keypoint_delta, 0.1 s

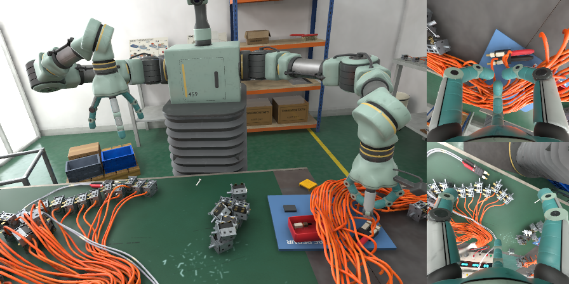R -298 277 732, 0 100 0, 99 0 -11, 142, tips 0 -82 147, 71 41 147, -71 41 147. L 332 434 492, 13 99 6, -53 12 -84, 16, tips 0 16 132, 14 -8 132, -14 -8 132. Base. Camera 510, -3 44 90, 100 7 0

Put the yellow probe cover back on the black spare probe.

R500500500 L504492500505499490474504501t500500500i500500500m500500500 B500500500
